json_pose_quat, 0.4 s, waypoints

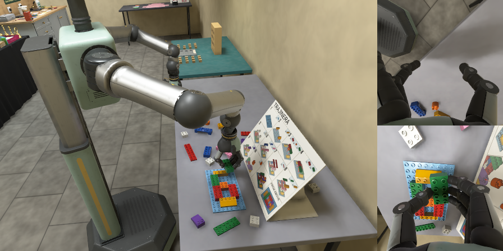R 461 -381 826, 0 1 -100, 98 -18 0, 26, tips 0 -22 144, 23 21 146, 0 21 146, -23 22 146. L 475 259 820, 0 1 -100, 92 39 0, 76, tips 0 48 145, 23 -102 129, 0 -46 146, -23 -101 131. Base. Camera 38 -1030 1558, 30 77 -57, 91 -40 -6
{"right": {"position": [0.461, -0.381, 0.826], "rotation": [0.005, -0.768, -0.640, -0.004], "gripper": 0.026, "thumb": [0.000, -0.022, 0.144], "index": [0.023, 0.021, 0.146], "middle": [0.000, 0.021, 0.146], "ring": [-0.023, 0.022, 0.146]}, "left": {"position": [0.475, 0.259, 0.820], "rotation": [0.002, -0.550, -0.835, -0.004], "gripper": 0.076, "thumb": [0.000, 0.048, 0.145], "index": [0.023, -0.102, 0.129], "middle": [0.000, -0.046, 0.146], "ring": [-0.023, -0.101, 0.131]}, "base": [0.000, 0.000, 0.000]}

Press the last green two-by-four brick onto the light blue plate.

{"right": {"position": [0.449, -0.420, 0.811], "rotation": [0.004, -0.819, -0.573, -0.002], "gripper": 0.011, "thumb": [0.000, 0.002, 0.134], "index": [0.023, 0.006, 0.142], "middle": [0.000, 0.007, 0.142], "ring": [-0.023, 0.007, 0.141]}, "left": {"rotation": [0.001, -0.554, -0.833, -0.004], "index": [0.023, -0.102, 0.130], "middle": [0.000, -0.047, 0.146], "ring": [-0.023, -0.104, 0.128]}, "base": [0.000, -0.001, 0.000]}
